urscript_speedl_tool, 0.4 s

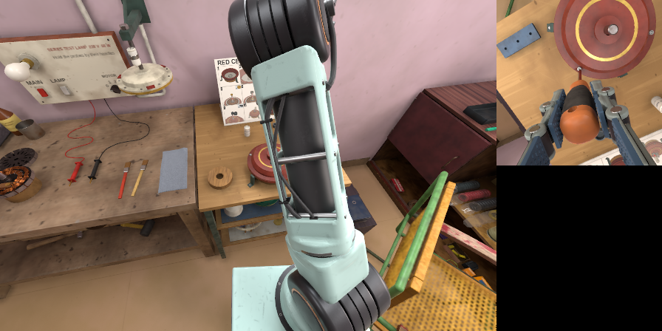R 163 441 568, 0 100 -1, -100 0 2, 31. Base. Camera 669, 0 78 62, 100 0 0

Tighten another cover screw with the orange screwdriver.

speedl(in_tool([-0.005, -0.006, -0.001, 0.00, 0.01, -2.22]), a=5)
rq_move(253)
set_base([0.000, 0.000, 0.000])
